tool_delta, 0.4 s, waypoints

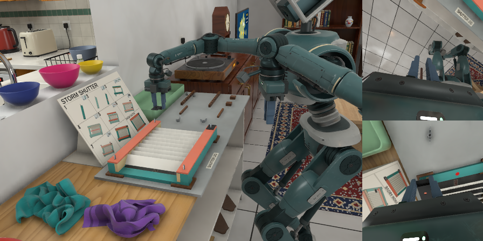R -125 490 1345, 0 100 1, 92 0 -38, 32. L 237 363 846, 0 100 0, 3 0 100, 18. Base. Camera 616, -2 39 92, 100 5 0

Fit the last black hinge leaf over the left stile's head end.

R501500499500500500468 L499500500 B506497523
